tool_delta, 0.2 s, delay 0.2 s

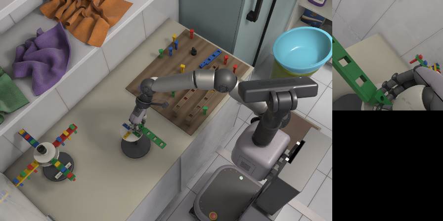R -158 1290 617, 3 100 -4, -64 -1 -77, 10, tips 12 28 104, 20 51 105, 3 50 105, -8 36 46. Base. Camera 2282, -3 88 47, 100 4 0

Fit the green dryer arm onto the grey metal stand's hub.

R499527506499500494490t502525489i498488495m501487493r500500500 B500500500
